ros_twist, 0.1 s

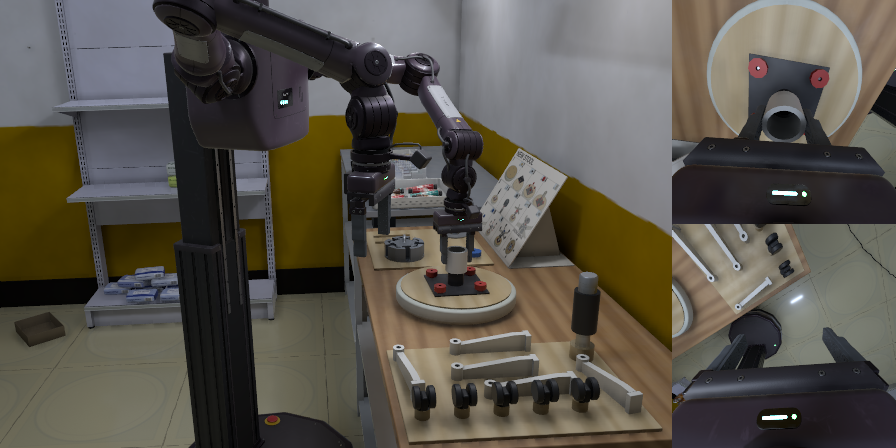R 443 -321 337, 0 0 -100, 0 -100 0, 110. L 476 200 119, 0 0 -100, -86 -51 0, 52. Base. Camera 798 -1302 693, -38 88 -30, 92 39 -3

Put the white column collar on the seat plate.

right_twist: {linear: {x: 0.000, y: 0.000, z: 0.000}, angular: {x: 0.00, y: 0.00, z: 0.00}}
right_gripper: {position: 0.110}
left_twist: {linear: {x: -0.003, y: 0.003, z: -0.022}, angular: {x: -0.02, y: 0.03, z: 0.03}}
left_gripper: {position: 0.042}
cmd_vel: {linear: {x: 0.000, y: 0.000}, angular: {z: 0.00}}
